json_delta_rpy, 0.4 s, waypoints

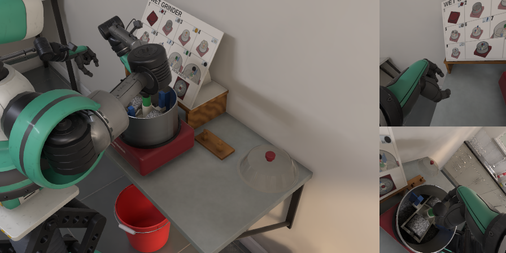R 483 8 266, 0 0 -100, 4 -100 0, 26, tips 15 18 125, 15 73 125, 7 45 63, -10 43 56, -21 41 51. L 527 320 197, 31 -29 -91, -92 -33 -20, 24, tips 15 -20 124, 15 -74 125, 6 -43 74, -10 -41 66, -21 -39 60. Base. Camera -284 -747 1050, 60 45 -67, 60 -80 0

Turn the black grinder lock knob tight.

{"right": {"position": {"x": 0.7, "y": 0.0, "z": 3.2}, "rotation": {"roll": -0.1, "pitch": 0.1, "yaw": -0.4}, "grip": 0.34, "thumb": {"thumb_x": 0.7, "thumb_y": -5.6, "thumb_z": 0.0}, "index": {"index_x": 0.0, "index_y": 5.6, "index_z": 0.0}, "middle": {"middle_x": 0.0, "middle_y": -0.3, "middle_z": 0.6}, "ring": {"ring_x": -0.1, "ring_y": -0.3, "ring_z": 0.9}, "little": {"little_x": 0.7, "little_y": -0.9, "little_z": 0.7}}, "left": {"position": {"x": 0.1, "y": -0.1, "z": -0.1}, "thumb": {"thumb_x": 0.1, "thumb_y": 0.2, "thumb_z": 0.0}, "index": {"index_x": -0.1, "index_y": 0.6, "index_z": 0.0}, "middle": {"middle_x": 0.0, "middle_y": -0.1, "middle_z": 0.2}, "little": {"little_x": 0.2, "little_y": 0.0, "little_z": 0.1}}}
